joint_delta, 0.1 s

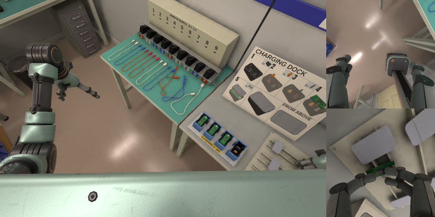R joints -1 50 30 75 -56 -166, 247 -689 823, 8 6 -99, -33 94 3, 16, tips 0 -17 130, 12 16 131, -12 15 131. L joints 21 22 93 22 -114 91, 506 359 1050, 0 0 -100, 0 -100 0, 126, tips 0 75 145, 12 -74 147, -12 -74 147. Torso joints 902. Base. Camera 118 -2 1645, 47 -1 -88, -1 -100 0

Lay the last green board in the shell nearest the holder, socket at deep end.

R509496488495501493501t500499500i500500500m500500500 L500500501500500500500 B500500500
